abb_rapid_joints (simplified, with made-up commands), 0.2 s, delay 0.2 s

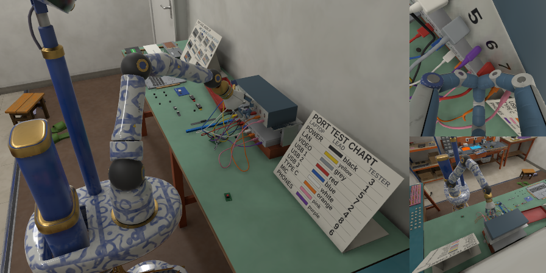R joints -68 36 -49 97 7 24 92, 616 253 976, 64 -4 -77, 32 -89 31, 0, tips 0 -7 134, 5 4 132, -7 7 135. Torso joints 473. Base. Camera 27 -838 1722, 27 77 -57, 94 -35 -3
MoveAbsJ [-68.5,35.5,-48.7,96.5,7.3,24.2,92.3], v10, fine, tool0;
g_MoveTo 0.0;
Set_thumb [0.0,-6.7,133.6];
Set_index [5.0,4.0,132.3];
Set_middle [-7.3,6.5,134.6];
Set_torso [473.1];
Set_base [0.0,0.0,0.0];

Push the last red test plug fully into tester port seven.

MoveAbsJ [-65.8,36.9,-47.1,93.8,8.2,24.6,91.3], v60, fine, tool0;
g_MoveTo 18.5;
Set_thumb [0.0,12.7,116.1];
Set_index [-17.6,-10.1,107.7];
Set_middle [18.0,-10.6,106.1];
Set_base [-0.1,0.0,0.0];
